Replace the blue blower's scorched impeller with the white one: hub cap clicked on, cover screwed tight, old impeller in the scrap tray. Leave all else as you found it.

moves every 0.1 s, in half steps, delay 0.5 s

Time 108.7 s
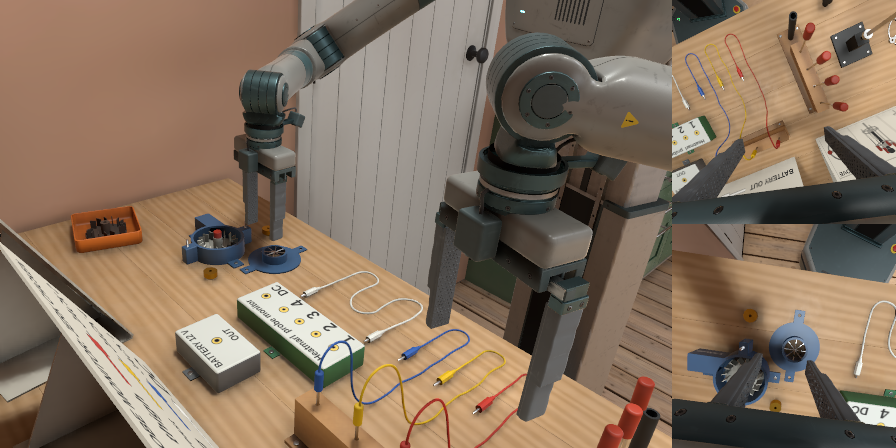C527 R473637500499600500568501427070e492567584 L539594364500600500546500411128e623537363

R502502502
hold
hold
R500512502
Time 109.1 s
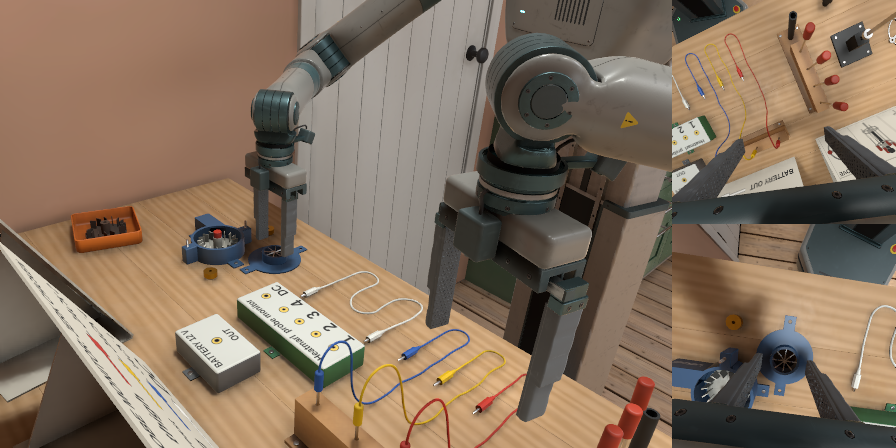C527 R475643500500600500568500427070e494569583 L538594364500600500546500411128e623537363

R500524502
R500530502
R500524502
hold
hold
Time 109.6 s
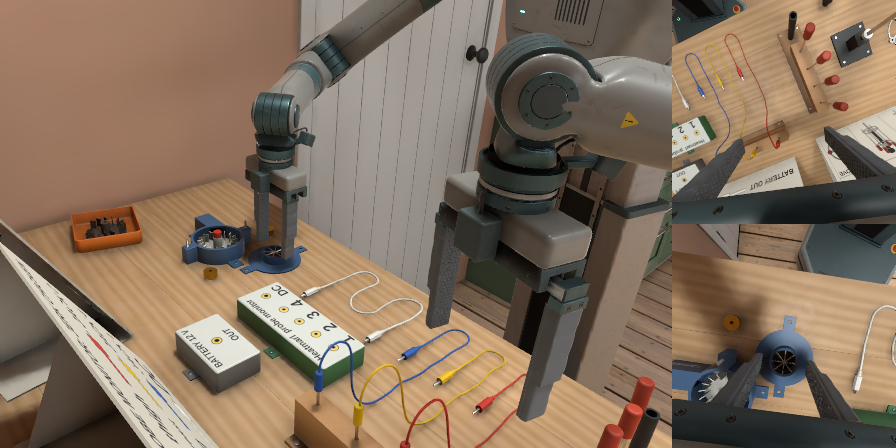C527 R475644500500600500568500427070e494570583 L539594364500600500546500411128e623537363

R502500502
R502500502500500500473
hold
hold
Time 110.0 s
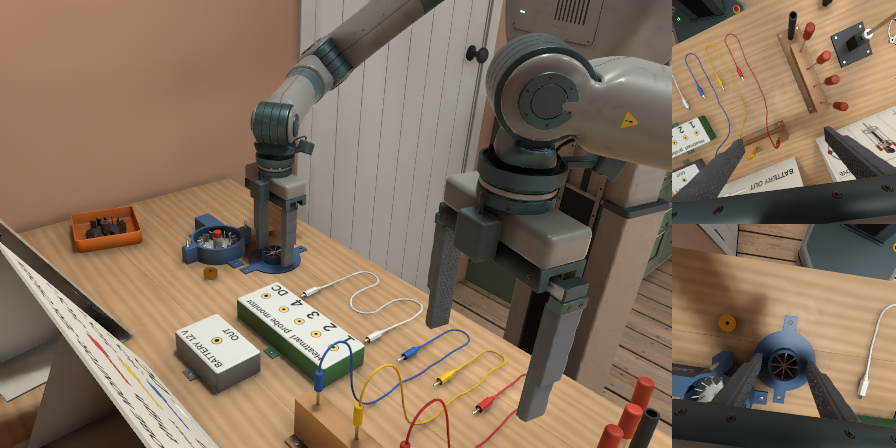C527 R475648500500600500568500427070e495571582 L539594364500600500546500411128e623537363

hold
R500498502500500500494
hold
hold
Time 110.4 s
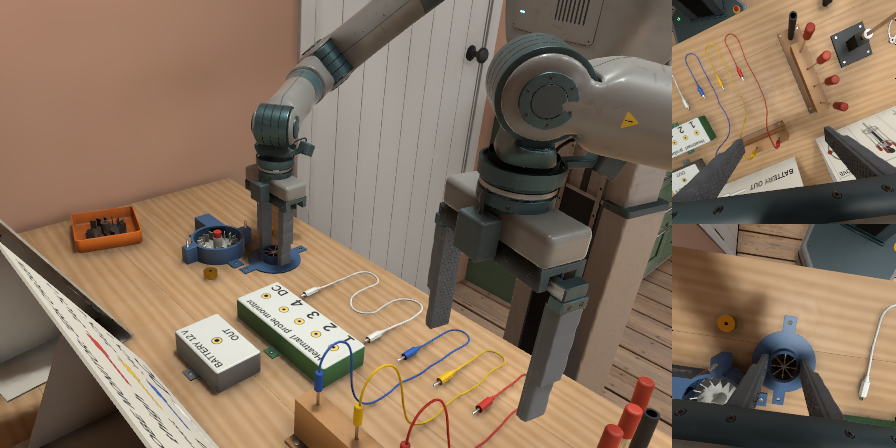C527 R475649500500600500568500427049e495571582 L539594364500600500546500411128e623537363

R500472502
R500446502
R500424502
R497418504
R467424508
R431436515
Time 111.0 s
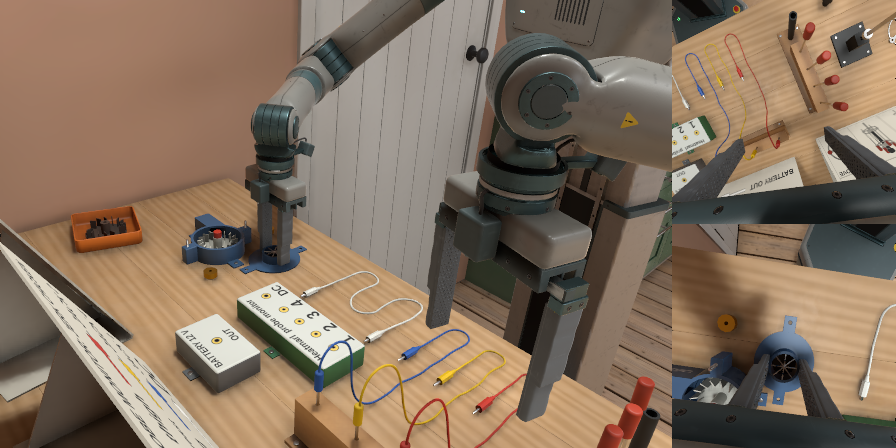C527 R475648500500600500568500427046e495571582 L539594364500600500546500411128e623537363

R400452519
R384472523
R380496524
R388514523e479472479
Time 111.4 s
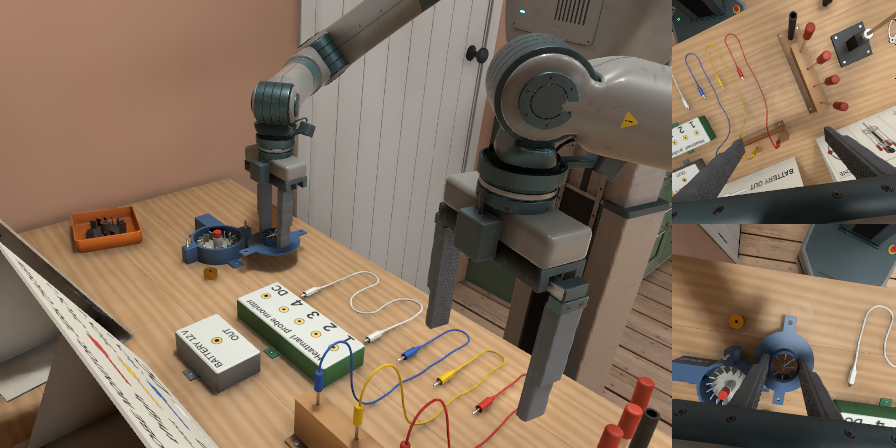C527 R474636500499600500568500427046e492567584 L539594364500600500546500411128e623537363

R421526516e487484479
R457528510
hold
hold
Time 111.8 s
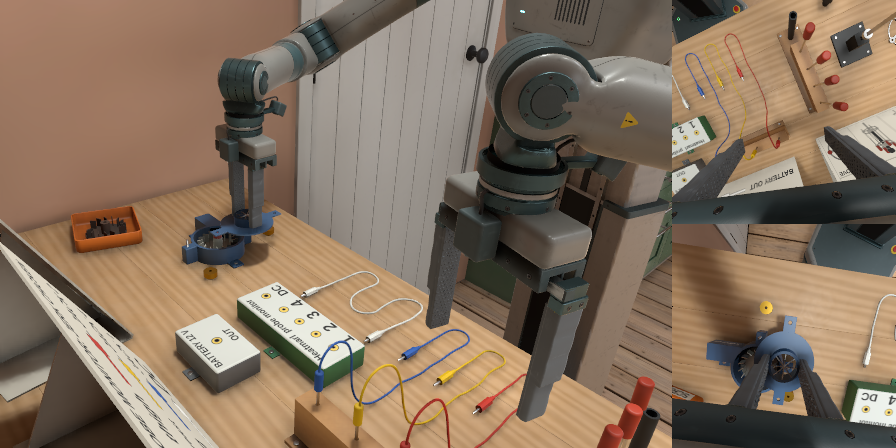C527 R456630503501600500568500427046e487561583 L538594364500600500546500411128e623537363

R502502502
hold
hold
hold
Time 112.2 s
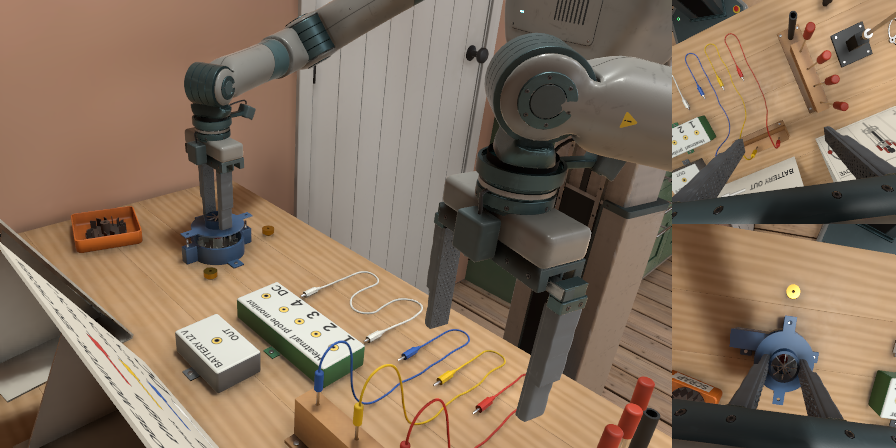C527 R446635505500600500568500427046e485559580 L538594364500600500546500411128e623537363

hold
R502500504
R502502504
R502508504
R500512502
R502512502
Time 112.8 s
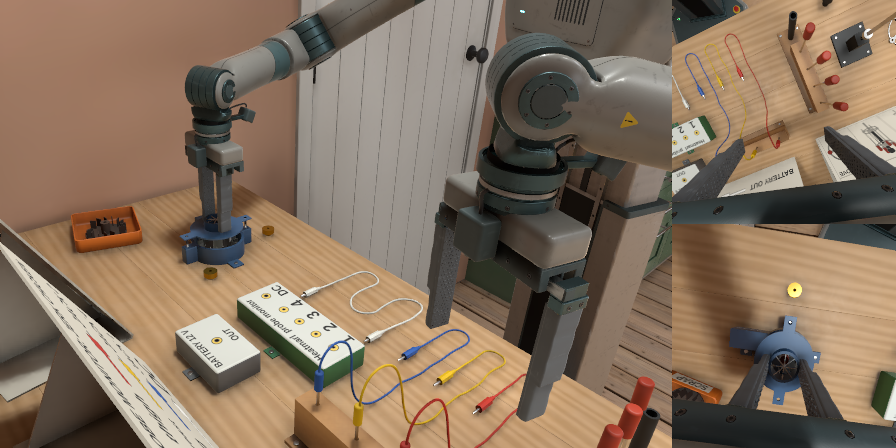C527 R446635505500600500568500427046e486559580 L539594364500600500546500411128e623537363

hold
hold
R500498502
hold
hold
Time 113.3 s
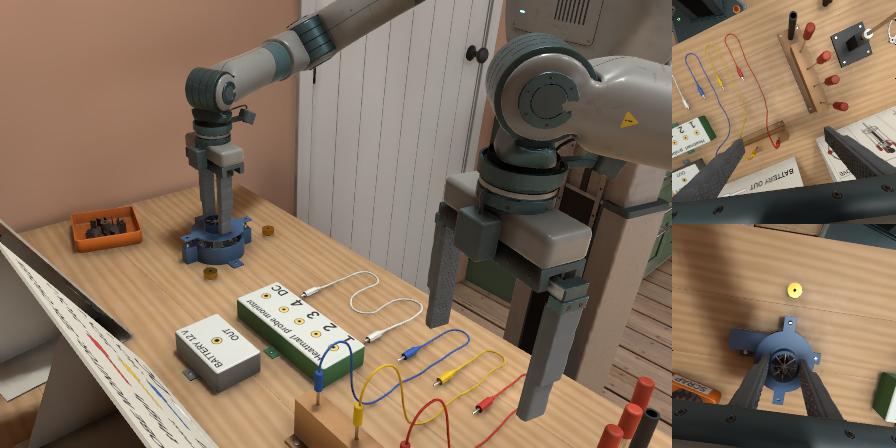C527 R446637505500600500568500427046e486560580 L539594364500600500546500411128e623537363

R500504502
R502512502
R502516502
R502514502
R500508502
hold
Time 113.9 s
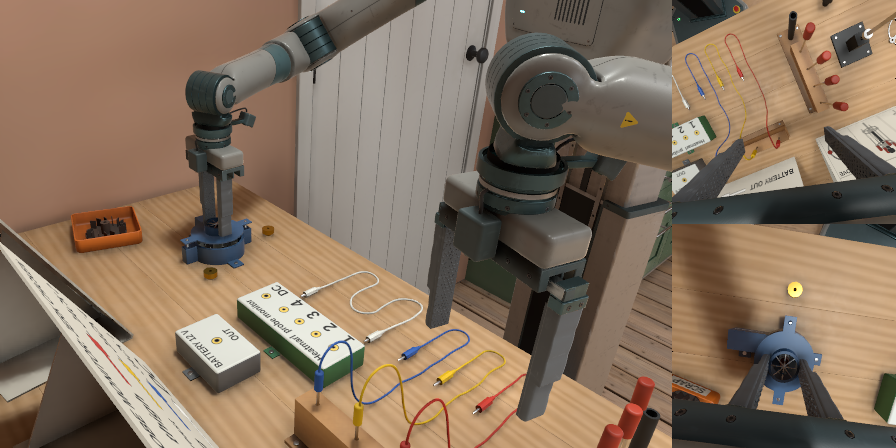C527 R446638505500600500568500427046e486560580 L539594364500600500546500411128e623537363

hold
hold
R502500502500500500520
hold
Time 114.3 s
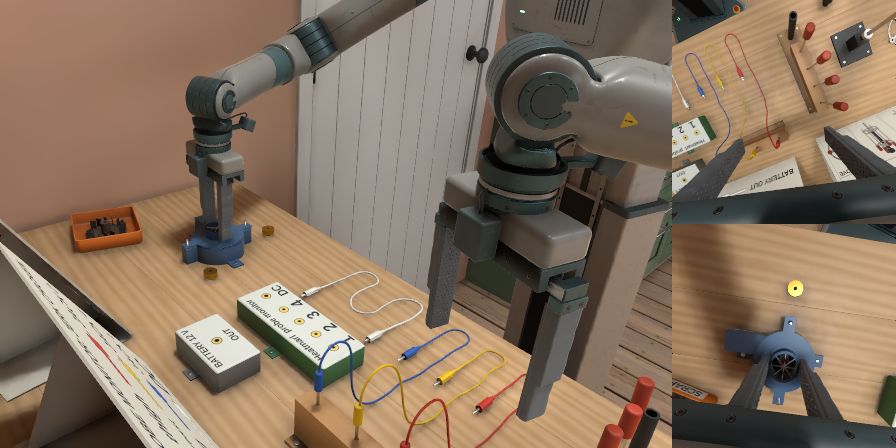C527 R446640505500600500568500427046e487561580 L539594364500600500546500411128e623537363

hold
hold
R500486502500486500500
R500462502500460500500
R500446486498436500500
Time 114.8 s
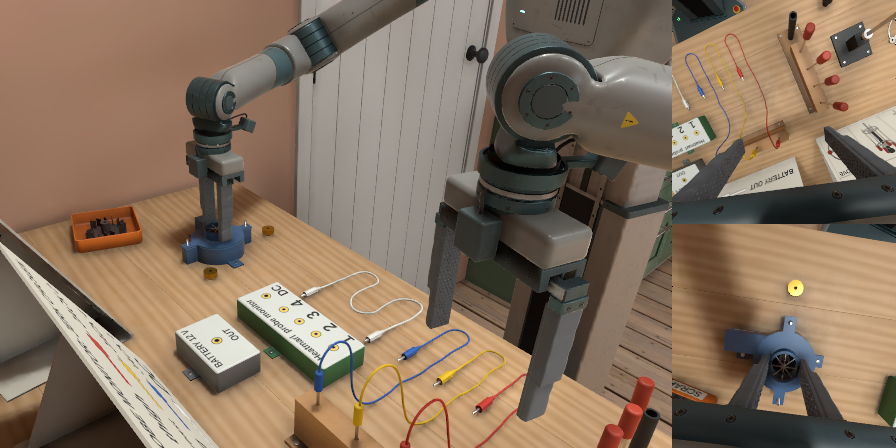C527 R446640505500600500568500427065e487561579 L539594364500600500546500411128e623537363

R503446457498420500500
R505464427500416500474
R506486406500414500500
R507508400500414500500
